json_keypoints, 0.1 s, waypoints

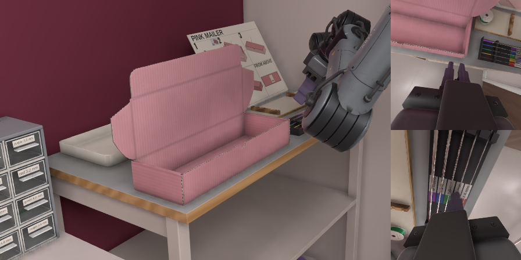R 502 -326 26, 0 0 -100, -93 -36 0, 0. L 423 -18 148, 56 -2 -83, -4 -100 0, 14. Base. Camera -98 1099 464, 58 -75 -31, -80 -60 -5
{"right": {"points": [502.0, -326.3, 145.6, 511.1, -322.2, 25.6, 492.5, -329.4, 25.6]}, "left": {"points": [355.1, -15.7, 247.2, 422.1, -35.5, 148.1, 423.5, -1.4, 148.1]}, "base": [0.0, 0.0, 0.000]}

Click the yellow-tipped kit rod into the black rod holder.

{"right": {"points": [496.0, -321.9, 165.4, 516.6, -317.4, 46.0, 487.0, -334.2, 45.1]}, "left": {"points": [355.9, -15.0, 248.6, 422.2, -34.9, 149.1, 423.5, -0.8, 149.1]}, "base": [-0.1, 0.1, 0.000]}
